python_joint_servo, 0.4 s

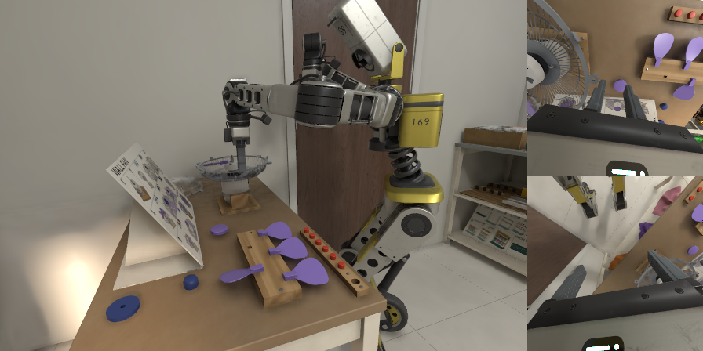R joints 119 5 -75 98 -58 102 -80, 275 48 343, 0 0 -100, 0 100 0, 110. L joints 104 71 -95 104 95 -96 65, 418 362 188, 3 1 -100, -54 84 0, 32. Torso joints 378. Base. Camera 54 1016 371, 39 -88 -28, -92 -39 -6
right.servo_j([2.081, 0.092, -1.304, 1.709, -1.011, 1.775, -1.395])
right.gripper.move(0.110)
left.servo_j([1.817, 1.240, -1.654, 1.810, 1.658, -1.681, 1.137])
left.gripper.move(0.032)
torso.move(0.378)
base.move(0.000, 0.000, 0.000)

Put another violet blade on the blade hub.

left.servo_j([1.700, 1.507, -1.704, 1.965, 1.540, -1.545, 1.099])
